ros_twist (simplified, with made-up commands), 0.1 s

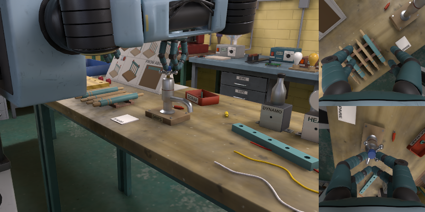R 450 -57 1038, 0 0 -100, 97 23 0, 14, tips 19 -15 131, 19 15 131, -19 6 128, -19 -6 128. L 403 209 1049, 32 -25 -91, -62 -79 0, 81, tips 18 48 131, 19 -48 131, -19 -48 131, -19 48 131. Base. Camera -170 -652 1174, 65 69 -30, 73 -68 1

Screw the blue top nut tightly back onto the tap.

right_twist: {linear: {x: -0.040, y: 0.013, z: 0.000}, angular: {x: 0.00, y: 0.00, z: -2.07}}
right_gripper: {position: 0.000}
right_thumb: {thumb_x: 0.000, thumb_y: 0.000, thumb_z: 0.000}
right_index: {index_x: 0.000, index_y: 0.000, index_z: 0.000}
right_middle: {middle_x: 0.000, middle_y: 0.000, middle_z: 0.000}
right_ring: {ring_x: 0.000, ring_y: 0.000, ring_z: 0.000}
left_twist: {linear: {x: 0.000, y: 0.000, z: 0.000}, angular: {x: 0.00, y: 0.00, z: 0.00}}
left_gripper: {position: 0.081}
left_thumb: {thumb_x: 0.000, thumb_y: 0.000, thumb_z: 0.000}
left_index: {index_x: 0.000, index_y: 0.000, index_z: 0.000}
left_middle: {middle_x: 0.000, middle_y: 0.000, middle_z: 0.000}
left_ring: {ring_x: 0.000, ring_y: 0.000, ring_z: 0.000}
cmd_vel: {linear: {x: 0.000, y: 0.000}, angular: {z: 0.00}}
